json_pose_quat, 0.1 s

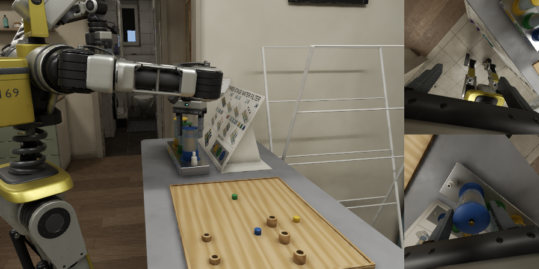R 465 -149 130, 0 0 -100, -32 95 0, 68. L 320 180 361, 0 0 -100, 0 -100 0, 110. Base. Camera -294 -958 414, 69 68 -25, 70 -71 0
{"right": {"position": [0.465, -0.149, 0.130], "rotation": [0.001, 0.164, -0.987, -0.001], "gripper": 0.068}, "left": {"position": [0.320, 0.180, 0.361], "rotation": [0.000, 1.000, 0.000, 0.000], "gripper": 0.110}, "base": [0.000, 0.000, 0.000]}

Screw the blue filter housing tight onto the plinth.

{"right": {"position": [0.466, -0.149, 0.131], "rotation": [0.001, 0.317, -0.949, 0.000]}, "left": {"position": [0.321, 0.180, 0.361]}}
